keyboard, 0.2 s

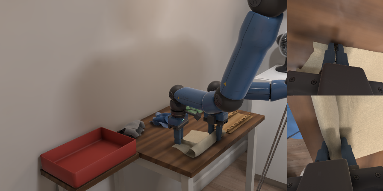R 286 685 1358, 0 100 0, -77 0 64, 26. L 121 689 1345, -1 100 1, 59 -1 81, 7. Base. Camera 702, -2 33 94, 100 5 0

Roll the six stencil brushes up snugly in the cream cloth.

R> x2 L> d1 r1 s1 x3
